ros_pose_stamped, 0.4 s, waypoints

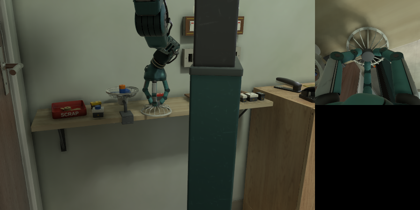R 128 -407 46, -1 0 -100, -92 39 0, 34, tips 0 -25 153, 22 13 153, -22 13 153. Base. Camera -126 700 365, 21 -94 -28, -98 -21 -1
pose: {position: {x: 0.1281, y: -0.4069, z: 0.0459}, orientation: {x: 0.552, y: -0.834, z: 0.000, w: 0.003}}
gripper: {position: 0.0339}
thumb: {thumb_x: 0.0000, thumb_y: -0.0252, thumb_z: 0.1526}
index: {index_x: 0.0217, index_y: 0.0126, index_z: 0.1525}
middle: {middle_x: -0.0220, middle_y: 0.0127, middle_z: 0.1526}
base: {forward: 0.0000, left: 0.0000, turn_left: 0.000}

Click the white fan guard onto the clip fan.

pose: {position: {x: 0.1281, y: -0.4068, z: 0.0462}, orientation: {x: 0.552, y: -0.834, z: 0.000, w: 0.003}}
gripper: {position: 0.0129}
thumb: {thumb_x: 0.0000, thumb_y: -0.0099, thumb_z: 0.1464}
index: {index_x: 0.0039, index_y: 0.0023, index_z: 0.1435}
middle: {middle_x: -0.0038, middle_y: 0.0022, middle_z: 0.1437}
